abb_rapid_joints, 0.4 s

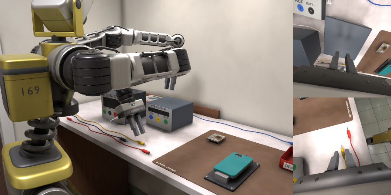R joints 91 -5 -111 100 -90 99 5, 311 -14 52, 10 -49 -87, -98 -19 0, 21. L joints 105 7 -115 46 -55 93 46, 543 86 182, -21 -4 -98, 20 -98 0, 20. Torso joints 384. Base. Camera -177 -770 435, 55 79 -26, 82 -57 0
T_ROB_R: MoveAbsJ [90.9,-5.2,-110.7,100.1,-90.5,99.3,4.8], vmax, fine, tool0;
T_ROB_R: g_MoveTo 21.1;
T_ROB_L: MoveAbsJ [104.8,7.4,-115.0,46.5,-54.6,93.0,45.6], vmax, fine, tool0;
T_ROB_L: g_MoveTo 20.3;
Set_torso [383.5];
Set_base [0.0,0.0,0.0];

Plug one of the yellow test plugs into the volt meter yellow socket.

T_ROB_R: MoveAbsJ [88.5,-6.2,-113.1,98.1,-92.7,97.5,4.7], vmax, fine, tool0;
Set_base [0.2,0.0,0.0];
